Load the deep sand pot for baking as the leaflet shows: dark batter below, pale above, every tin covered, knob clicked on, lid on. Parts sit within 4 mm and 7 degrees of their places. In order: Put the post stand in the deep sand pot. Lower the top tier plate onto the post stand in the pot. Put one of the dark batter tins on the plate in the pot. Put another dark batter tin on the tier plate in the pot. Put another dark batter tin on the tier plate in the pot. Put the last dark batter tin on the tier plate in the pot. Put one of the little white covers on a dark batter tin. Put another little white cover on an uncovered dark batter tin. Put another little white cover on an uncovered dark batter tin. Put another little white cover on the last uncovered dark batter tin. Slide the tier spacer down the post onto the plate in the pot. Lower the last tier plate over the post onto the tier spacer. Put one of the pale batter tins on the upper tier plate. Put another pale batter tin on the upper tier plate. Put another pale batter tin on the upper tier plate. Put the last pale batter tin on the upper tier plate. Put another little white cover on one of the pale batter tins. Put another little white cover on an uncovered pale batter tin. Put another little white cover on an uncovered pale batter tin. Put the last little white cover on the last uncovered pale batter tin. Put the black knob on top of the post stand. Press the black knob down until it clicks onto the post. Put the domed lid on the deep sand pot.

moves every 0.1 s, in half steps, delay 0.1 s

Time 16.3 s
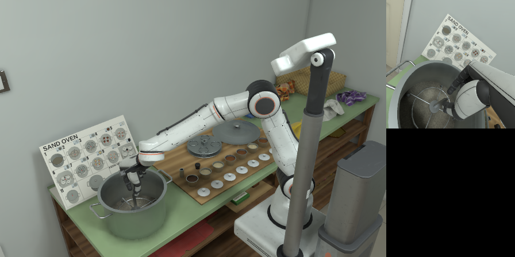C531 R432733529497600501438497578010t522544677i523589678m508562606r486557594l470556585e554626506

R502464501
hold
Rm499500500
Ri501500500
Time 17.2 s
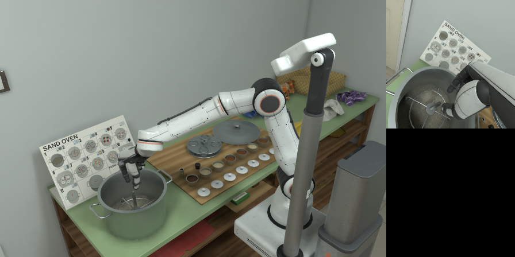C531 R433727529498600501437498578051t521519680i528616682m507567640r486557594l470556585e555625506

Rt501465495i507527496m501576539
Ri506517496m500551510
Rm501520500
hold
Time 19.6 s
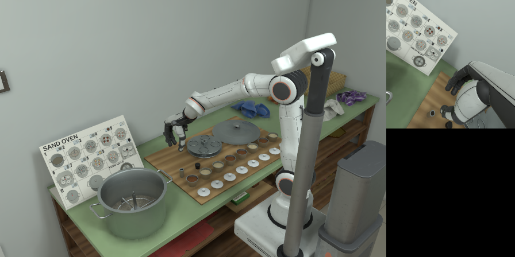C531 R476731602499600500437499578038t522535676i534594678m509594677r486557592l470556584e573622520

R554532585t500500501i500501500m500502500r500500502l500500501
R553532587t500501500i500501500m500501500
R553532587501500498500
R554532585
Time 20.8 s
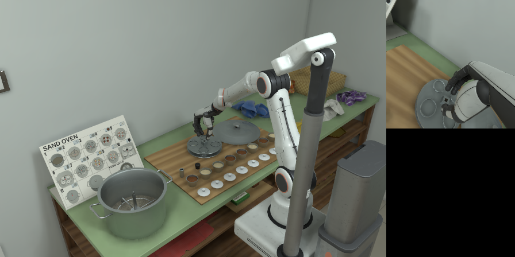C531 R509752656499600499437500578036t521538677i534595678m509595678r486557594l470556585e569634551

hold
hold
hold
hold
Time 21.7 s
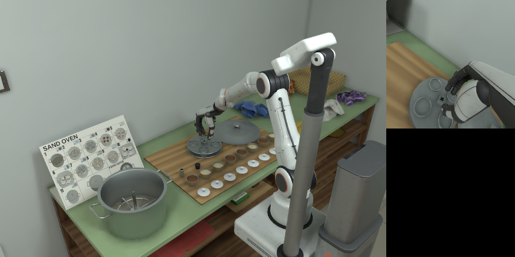C531 R510752657500600500437500578036t521538677i534595678m509595678r486557594l470556585e569634552

hold
R498512499
R494528499499502497500
R494540499
R498538499500500500500
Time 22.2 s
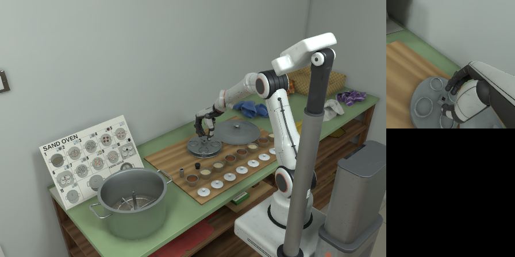C531 R509757657501600500438501578036t521538677i534595678m509595678r486557594l470556585e567636554

R502528496
R501518498
R501506498
hold
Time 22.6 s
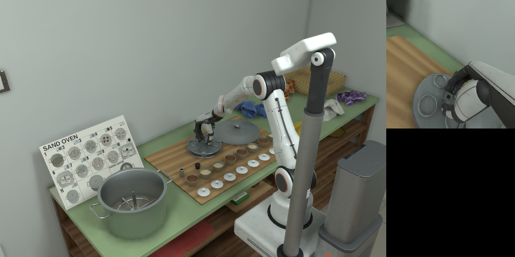C531 R509762657500600499438501578036t521538677i534595678m509595678r486557594l470556585e567638556

R501498498
Rt500503500i500498500m500498500
Rt500505500i500496500m500495500
Rt500505500i500496500
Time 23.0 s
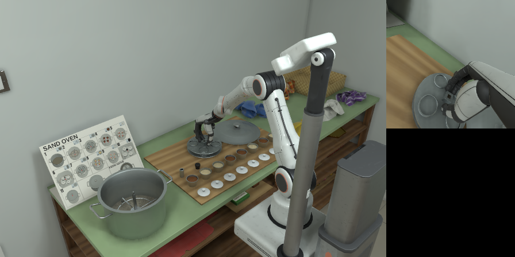C531 R509763657500600500438501578032t522540677i534593678m509593678r486557594l470556585e567638556

Rt500504500i500495500m500499500
Rt500504500i500495500m500501500
Rt500504500i500501500
Rt500504500i500501500
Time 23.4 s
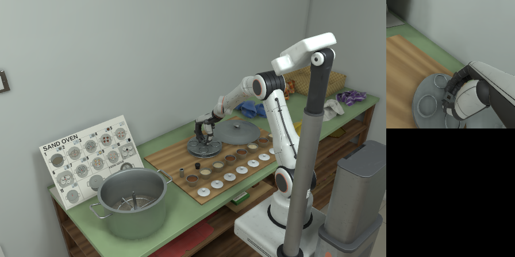C531 R509763657500600500438500578025t522546677i534591678m509593678r486557594l470556585e567638556

Rt499500500i500497500m500499500
Rt500506498i499493499m500496499r500500498l500500498
Rt501512496i499490497m499493497r500500496l501500496
Rt502517495i498489497m499492497r500500496
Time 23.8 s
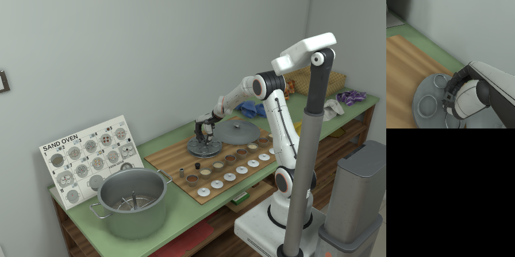C531 R509763657500600500438500578022t521547676i534589678m509591677r486557592l470556583e567638556

Rr500500496l501501496
Rt502517495i498489497m500492498r500500496l501501496
Rr500500496
Rr500501496l500501497
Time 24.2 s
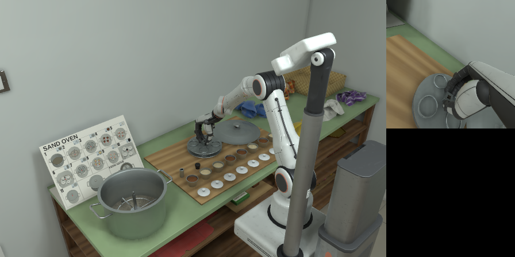C531 R509763657500600500437500578021t521547676i534589678m509590678r486557587l470557578e567638556

R503494499r500501496l500501497
R501472498
R500444496r499501497l500501497
R491418479
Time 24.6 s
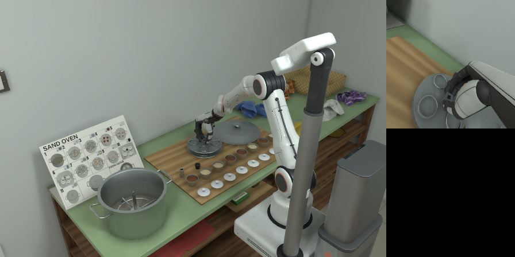C531 R508758656500600500437500578021t521547676i534589678m509590678r486558582l470558574e568636554

R479408462r499502498
R467422439
R457438423
R449458412r500502498l500501499
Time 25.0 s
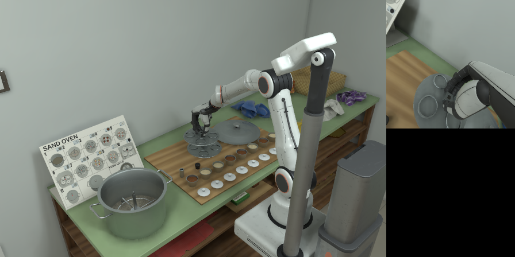C531 R502742644500600500438500578021t521547676i534589678m509590678r486559581l469559573e570628541

R447468408500498500500
R446474406
R448474407
R447472408
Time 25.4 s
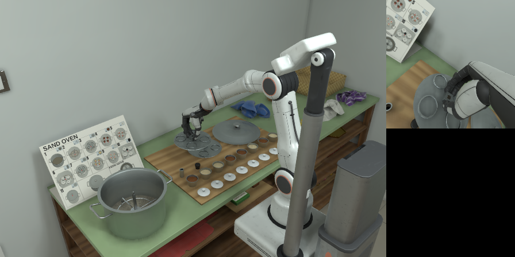C531 R488735622500600501437499578021t521547676i534589678m509590678r486561579l469560572e571624528

R447474408497498501500
R448474407
R446474406
R448476407498498499500
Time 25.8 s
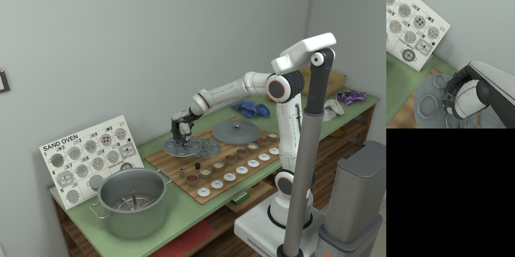C531 R478731605500600501437499578021t521547676i534589678m509590678r486561579l469560572e573622520

R446478406
R446482406
R447482404
R448486407497498501500
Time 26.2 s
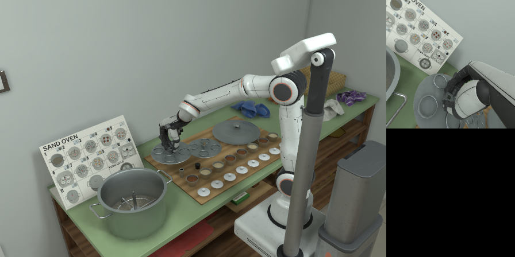C531 R466727585501600501437500577021t521547676i534589678m509590678r486561579l469560572e573621514

R448488407
R446492406
R446492406
R447496404
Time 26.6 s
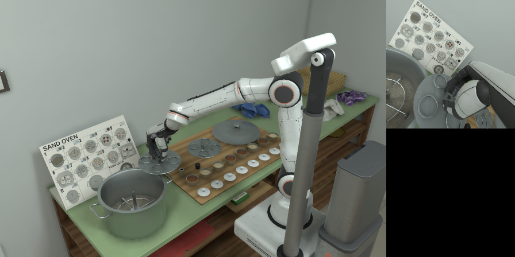C531 R454726564501600501436500577021t521547676i534589678m509590678r486561579l469560572e570621512

R448496407499498502500
R449498408
R448496407497498501500
R448502407
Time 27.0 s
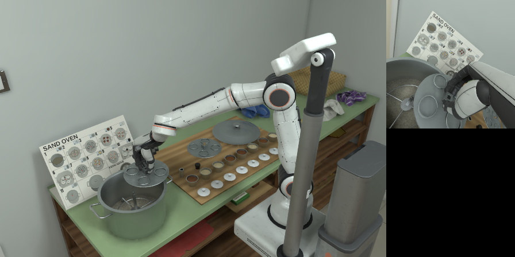C531 R442726544500600501436500577021t521547676i534589678m509590678r486561579l469560572e563623509

R452510416
R466524437
R480534460t503517495m499493497
R493524483
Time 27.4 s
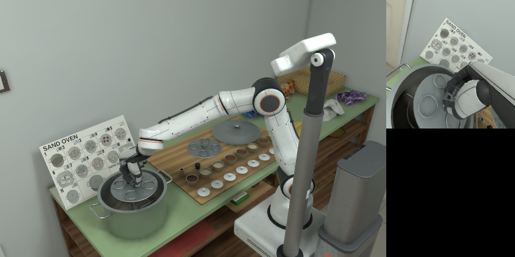C531 R433731529501600501436500577021t521547676i534589678m509590678r486561579l469560572e554626507

R500506496499498502500
hold
hold
hold
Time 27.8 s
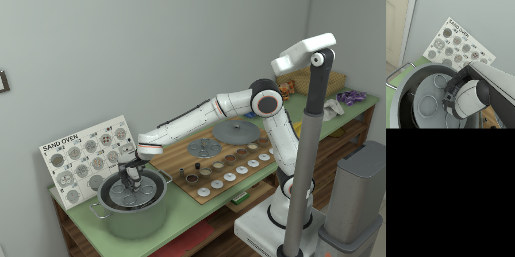C531 R433732529500600500435500576021t521547676i534589678m508590678r486561579l469560572e554626506

R502496501
R503496504
hold
hold
hold
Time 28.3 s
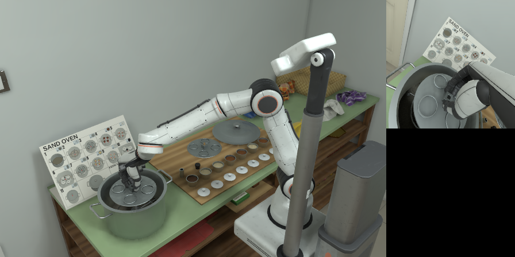C531 R433732529500600500435500576021t521547676i534589678m508590678r486561579l469560572e554626507

R502496501
R501500503498498499500
R501504503
R502506501
R503508499
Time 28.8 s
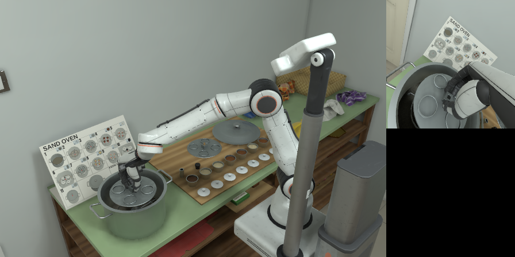C531 R433734529501600499434501575021t521547676i534589678m508590678r486561579l469560572e553626507

R504508500
R504508500
R502506501
R502508501
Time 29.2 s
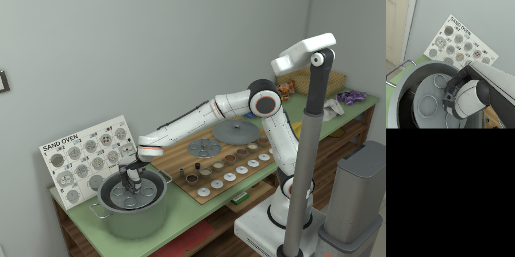C531 R433736529501600499434501575021t521547676i534589678m508590678r486561579l469560572e552627507

R502508501
R503508499
R503506499
R503506499
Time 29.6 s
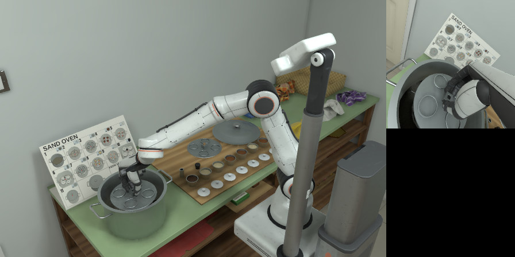C531 R433739529501600499434501575021t521547676i534589678m508590678r486561579l469560572e551627507

hold
hold
hold
hold
R502500501
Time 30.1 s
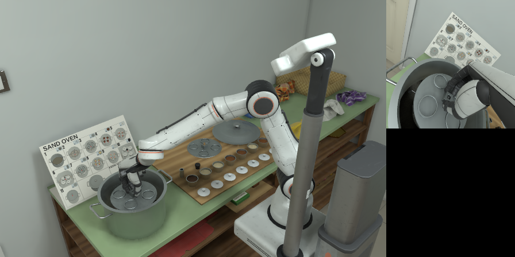C531 R433739529501600499434501575021t521547676i534589678m508590678r486561579l469560572e551627507

R502518501
R503536499
R503548499
R503552499
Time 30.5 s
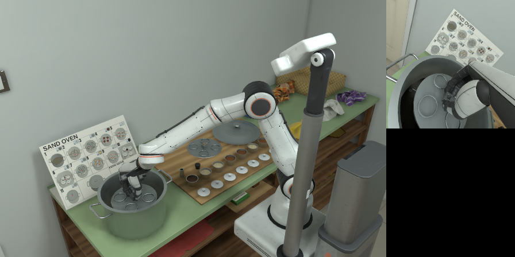C531 R433747529501600499434501575021t521547676i534589678m508590678r486561579l469560572e548629507

R502552501499500502500
R503550499
R503538499
R503524499
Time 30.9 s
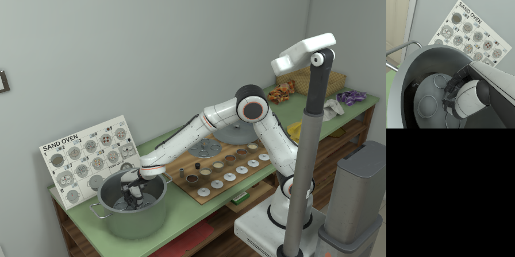C531 R433758529501600499434501575021t521547676i534589678m508590678r486561579l469560572e542632507

hold
R502500501
hold
hold
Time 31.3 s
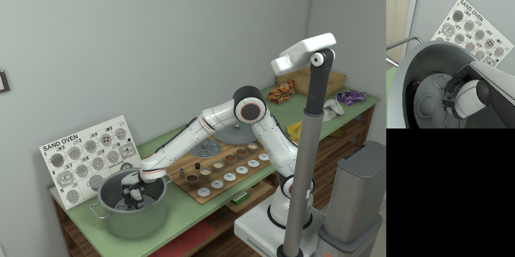C531 R433759529500600499434501575021t522547676i534589678m508589677r486561579l469560572e541632507

R503498499t501513496i499492497m500495498
Rt500504499i500497499m500498499
Rt500499500i500501500m500501500
Rt500499500i500501500m500501500
Rt500498500i500502500m500502500
Rt500498500i500502500m500502500
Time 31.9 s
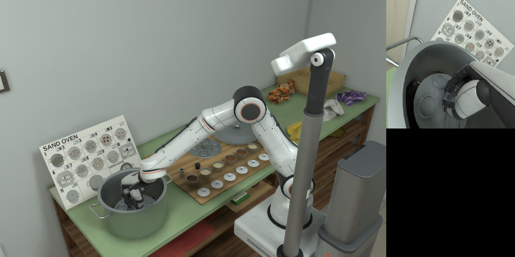C531 R433759529500600499434501575026t521544677i534591678m509592678r486561579l469560572e542632507

Rt500496500i500504500m500504500
Rt500496500m500502500r500499502l500499502
Ri500501500r500495505l501496504
Rt500498500m500499500r500497509l500498506
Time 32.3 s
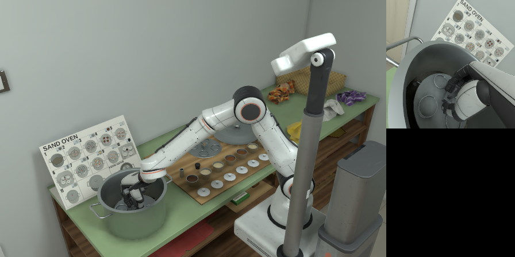C531 R433759529500600499434501575033t521540676i534594678m509594678r486557583l469557575e542632507

Rr500499505l501497505
Rr500500503l501499507
Rr500500503l501499506
Rl500501504
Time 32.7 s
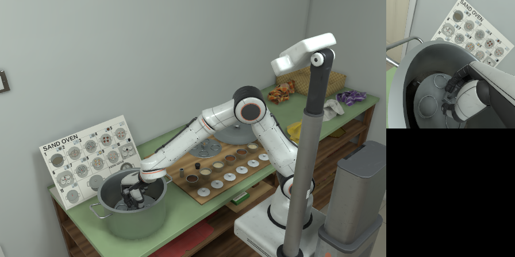C531 R433759529500600499434501575033t521540676i534594678m509594678r486557588l469555582e542632507

Rr500500503l501500502
R502496501r500500503
R502478501r500500503
R502454501
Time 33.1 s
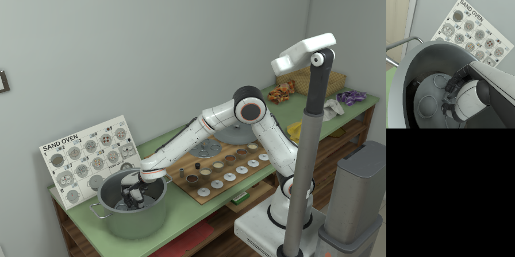C531 R433758529500600499434501575033t521540676i534594678m509594678r486557592l470555584e542632507

R502430501
R502416501r500500501
R502406501
R504408500
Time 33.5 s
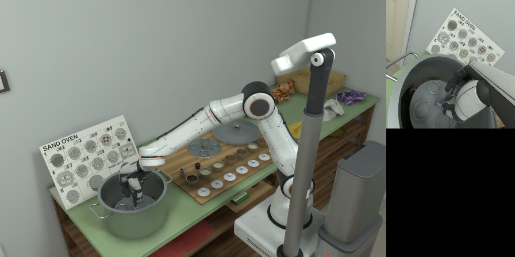C531 R433741529500600499434501576033t521540676i534594678m509594678r486557594l470555584e550627507

R502418501
R502436501
R502464501
hold
